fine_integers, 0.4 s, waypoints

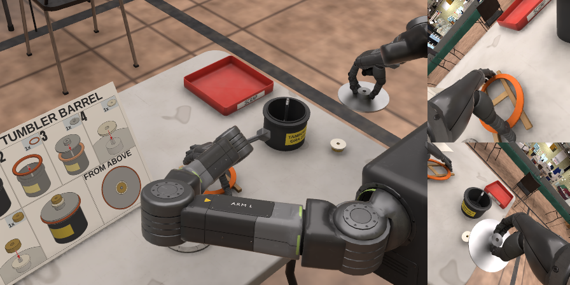R 408 -271 173, 1 0 -100, 99 17 1, 26, tips 15 24 124, 24 65 125, 6 65 126, -10 43 56, -22 42 51. L 552 119 9, 2 -1 -100, -99 16 -3, 96, tips 15 30 113, 21 -120 116, 4 -121 117, -13 -117 115, -28 -108 100. Base. Camera -256 828 1062, 56 -50 -66, -66 -75 1
40812,-27086,17297,20183,24008,69,2581,1521,2421,12442,2395,6522,12542,620,6483,12558,-990,4313,5610,-2174,4155,5070,55187,11855,921,-20304,23776,-331,9600,1529,3043,11280,2072,-12011,11587,390,-12088,11722,-1290,-11741,11547,-2785,-10773,9973,0,0,0

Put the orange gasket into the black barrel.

40843,-27046,17303,20213,24079,4,1122,1709,4213,11951,2229,5545,12254,599,5631,12233,-1006,4297,5588,-2137,4155,5064,55066,11935,738,-20236,23854,-120,9600,1519,2664,11381,2075,-11737,11693,391,-11999,11590,-1193,-11793,11467,-2880,-11298,9599,-28,9,-1
